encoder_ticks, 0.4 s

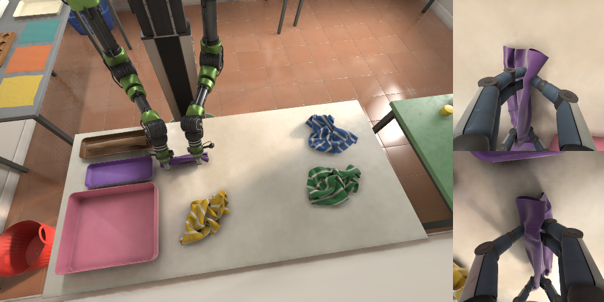R joints -24 0 86 -18 -51 -150, 493 -69 47, -2 0 -100, -100 -1 2, 10, tips 0 -14 144, 12 15 146, -12 12 145. L joints -22 -1 88 -17 -52 -152, 486 86 47, -4 1 -100, 100 1 -4, 2, tips 0 9 144, 12 -11 146, -12 -10 146. Torso joints 765. Base. Camera 960 175 1057, -44 5 -90, 14 99 -1
1780,2047,3031,1840,1467,345,10,0,-14,144,12,15,146,-12,12,145,1800,2034,3048,1851,1452,324,2,0,9,144,12,-11,146,-12,-10,146,765,0,0,2048

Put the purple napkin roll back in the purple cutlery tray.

1781,2044,3044,1844,1459,337,0,0,-5,140,12,6,143,-12,7,143,1800,2032,3060,1854,1442,320,0,0,0,140,12,-2,143,-12,-1,142,765,0,0,2048
